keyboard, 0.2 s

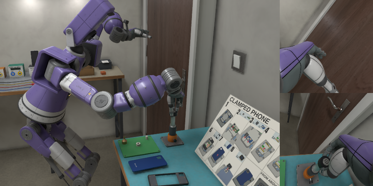R 154 507 1113, 1 100 0, 40 -1 92, 30, tips 15 23 124, 24 69 125, 6 68 125, -10 43 55. L 51 217 1601, 97 22 14, 12 10 -99, 96, tips 15 12 123, 21 -106 124, 4 -106 125, -13 -107 122. Base. Camera 664, 0 35 94, 100 0 0

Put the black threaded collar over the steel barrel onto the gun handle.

R> f14 x15
